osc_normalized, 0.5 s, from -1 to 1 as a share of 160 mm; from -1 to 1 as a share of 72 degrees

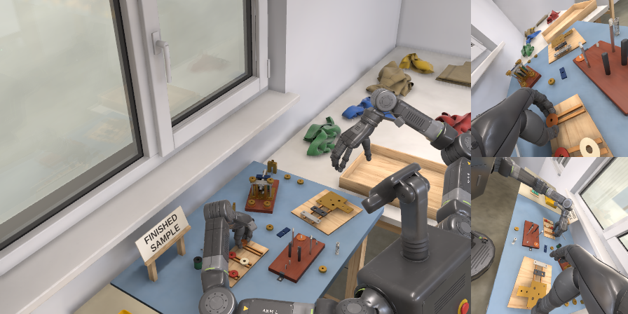R 449 -266 223, 0 0 -100, 26 96 -1, 96, tips 15 -12 123, 21 106 124, 4 106 125, -13 107 122, -28 104 102. L 585 108 29, 1 -3 -100, -31 95 -3, 21, tips 15 -27 124, 24 -63 125, 7 -65 125, -10 -41 58, -21 -40 53. Base. Camera -361 931 1167, 64 -54 -54, -67 -75 -4

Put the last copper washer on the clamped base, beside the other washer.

[0.000, 0.000, 0.000, 0.000, 0.000, 0.000, -1.00, 0.000, 0.000, 0.000, 0.000, 0.000, 0.000, 0.000, 0.000, 0.000, 0.000, 0.000, 0.000, 0.000, 0.000, 0.000, -0.160, -0.168, 0.347, -0.005, 0.000, -0.132, 0.86, 0.000, 0.000, 0.000, 0.000, 0.000, 0.000, 0.000, 0.000, 0.000, -0.003, -0.015, -0.012, -0.005, -0.012, -0.015, 0.000, 0.000, 0.000]
